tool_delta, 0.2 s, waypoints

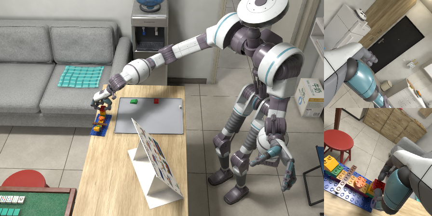R -380 1536 1623, 1 100 1, -99 1 14, 13, tips 24 34 134, 26 80 135, 9 56 79. L 416 1091 795, -71 16 -69, -70 0 71, 119, tips 21 14 152, 30 -130 154, 6 -130 154. Base. Camera 1616, 0 68 73, 100 0 0

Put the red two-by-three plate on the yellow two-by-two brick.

R500500503500503501487t500505498i501495498m500500500 L500500500t500500500i500500500m500500500 B500500500
